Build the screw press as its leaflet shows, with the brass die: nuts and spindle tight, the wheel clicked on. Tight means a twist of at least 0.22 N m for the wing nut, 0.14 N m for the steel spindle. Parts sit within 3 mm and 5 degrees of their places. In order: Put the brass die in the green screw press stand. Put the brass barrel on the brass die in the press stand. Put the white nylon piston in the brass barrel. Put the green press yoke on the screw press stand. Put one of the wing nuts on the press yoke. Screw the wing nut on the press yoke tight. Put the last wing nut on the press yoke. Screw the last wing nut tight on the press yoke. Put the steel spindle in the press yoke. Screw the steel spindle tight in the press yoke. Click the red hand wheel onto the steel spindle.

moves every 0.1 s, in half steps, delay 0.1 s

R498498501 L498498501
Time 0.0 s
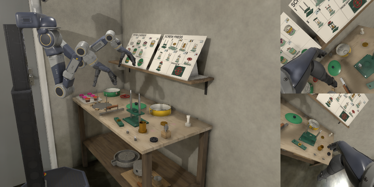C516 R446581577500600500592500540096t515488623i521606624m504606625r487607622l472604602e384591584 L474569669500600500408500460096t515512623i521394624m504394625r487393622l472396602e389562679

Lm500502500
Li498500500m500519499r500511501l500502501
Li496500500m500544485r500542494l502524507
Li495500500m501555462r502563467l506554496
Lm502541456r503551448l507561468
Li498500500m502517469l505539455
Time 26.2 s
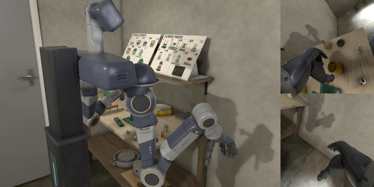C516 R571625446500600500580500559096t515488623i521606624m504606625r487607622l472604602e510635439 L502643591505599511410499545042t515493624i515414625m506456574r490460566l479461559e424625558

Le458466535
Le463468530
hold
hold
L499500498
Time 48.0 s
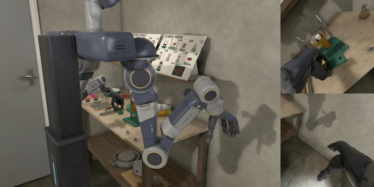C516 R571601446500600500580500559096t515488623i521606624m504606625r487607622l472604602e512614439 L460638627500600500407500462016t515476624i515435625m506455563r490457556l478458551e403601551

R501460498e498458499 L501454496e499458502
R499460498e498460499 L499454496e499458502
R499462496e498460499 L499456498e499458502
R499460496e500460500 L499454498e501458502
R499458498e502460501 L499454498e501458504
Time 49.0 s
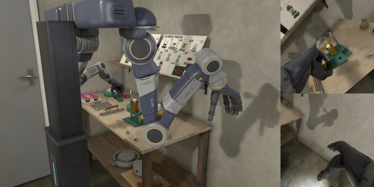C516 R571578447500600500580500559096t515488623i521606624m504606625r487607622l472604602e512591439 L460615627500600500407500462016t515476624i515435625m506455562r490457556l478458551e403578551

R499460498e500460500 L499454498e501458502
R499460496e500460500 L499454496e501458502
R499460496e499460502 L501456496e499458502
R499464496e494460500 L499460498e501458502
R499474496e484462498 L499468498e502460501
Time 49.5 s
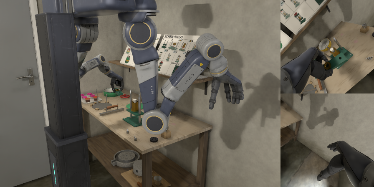C516 R571567447500600500580500559096t515488623i521606624m504606625r487607622l472604602e512580439 L460604627500600500407500462016t515476624i515435625m506455562r490457556l478458551e403567551

R499484496e488476499 L499478496e502474501
R499492498e498490499 L499488496e501490502
L499492498500500500500
hold
hold
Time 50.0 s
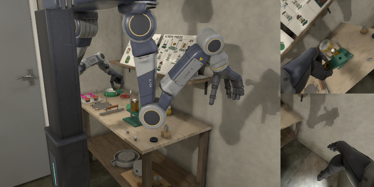C516 R571565447500600500580500559096t515488623i521606624m504606625r487607622l472604602e509574439 L460601627500600500407500462016t515476624i515435625m506455562r490457556l478458551e403561551

hold
R499498496 L516490500500496500500
L536486503500494500500
L556482508500490500500
L569480512502486501500
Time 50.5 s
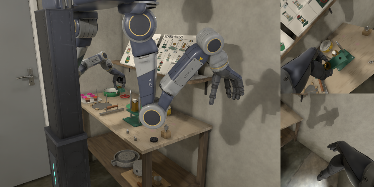C516 R571564447500600500580500559096t515488623i521606624m504606625r487607622l472604602e510574439 L465600628500600499409500459016t515476624i515435625m506455562r490457556l478458551e404561553

L580480510502484501500
L582482511500484500500
L574494511500486500500
L558508509502488499500e526492525
L534518503502492499500
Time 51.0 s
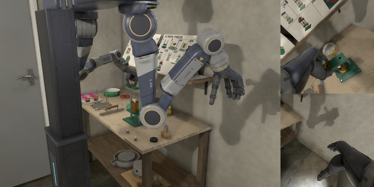C516 R572564447500600500580500559096t515488623i521606624m504606625r487607622l472604602e510574439 L486598632500600499415499447016t515476624i515435625m506455562r490457556l478458551e412559562

L513520499
L501512498
hold
hold
L499494496
hold
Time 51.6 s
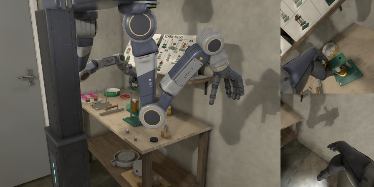C516 R571564447500600500580500559096t515488623i521606624m504606625r487607622l472604602e509574439 L489603633500600500417500445016t515476624i515435625m506455562r490457556l478458551e415560563

L499498496
L499502496
L499504496501500498500
L499504498
L499506498
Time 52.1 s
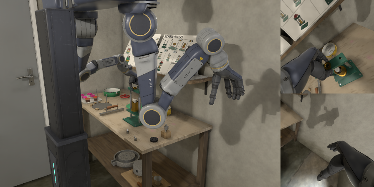C516 R571564447500600500580500559096t515488623i521606624m504606625r487607622l472604602e510574439 L489604632501600500417501445016t515476624i515435625m506455562r490457556l478458551e415560562

L501508498
L501512496
L499516496
L499516498
L499514498
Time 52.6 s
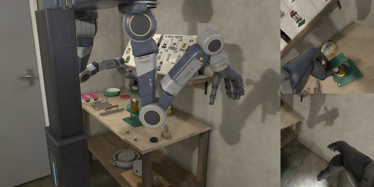C516 R571564447500600500580500559096t515488623i521606624m504606625r487607622l472604602e510574439 L489609632501600500417501445016t515476624i515435625m506455562r490457556l478458551e416561561

L499510498
L499506498
L499500498
hold
hold
L499498496t501487497i502513497
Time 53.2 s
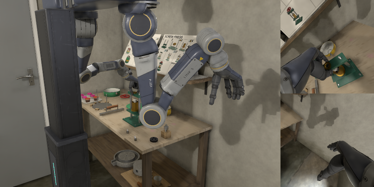C516 R571564447500600500580500559096t515488623i521606624m504606625r487607622l472604602e510574439 L489612632501600500417501445016t515476624i515435625m506455562r490457556l478458551e416562560

L499496496t500501500i500501500
L499492498t500502500i500499500
L499486498t500503500i500498500
L498468493502496501500t500503500i500497500
L495454486502488501500t500507500i500491500m500500502r500501502l500501501
L489458462500468500500t500504500i500491499m500501506r500504504l501503503e494522459
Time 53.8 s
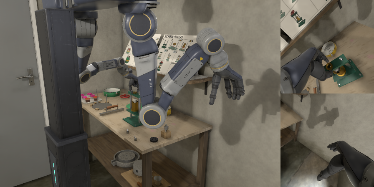C516 R571564447500600500580500559096t515488623i521606624m504606625r487607622l472604602e510574439 L489607632501600501418501443022t515480624i515431626m506455563r490457556l478458551e416562560

L483470440501446498500i500494499r500501505l500501504e506542421
L481490431502432499500m500500506r500501503l500501503e529552396
L481508431502428499500m500500505r500499505l501501506
L484526436500428500500m500501505
L484540442499428502500
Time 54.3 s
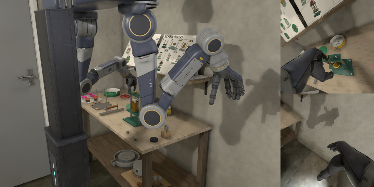C516 R571564446500600500580500559096t515488623i521606624m504606625r487607622l472604602e510574439 L485604616502600503461504408029t515483624i515423625m506456571r490459563l479461557e421573537

L485552447499428502500r500500502
L484560448498428501500m500500501
L486566449498428501500r500501501
L488570449498428501500r500501501
L488572451498428501500
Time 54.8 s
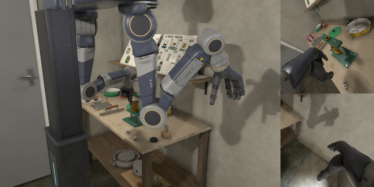C516 R572564446500600500580500559096t515488623i521606624m504606625r487607622l472604602e510574439 L481619602500600502528502404028t515483624i515423625m506456574r490459565l479461559e430575521

L487574453498428499500e494492571
L487576453498428499500e508490574
L487578455498430499500e522490566
L488580458498436499500
L491580465498446499500
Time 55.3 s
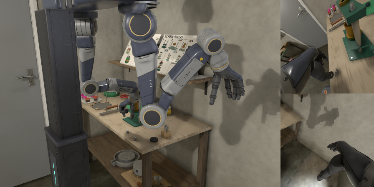C516 R572564446500600500580500559096t515488623i521606624m504606625r487607622l472604602e510574439 L478640590499600501582501443028t515483624i515423625m506456574r490460566l479461559e431574537

L493566478499466498500
L497546489499484498500
L497522495
hold
L498500499
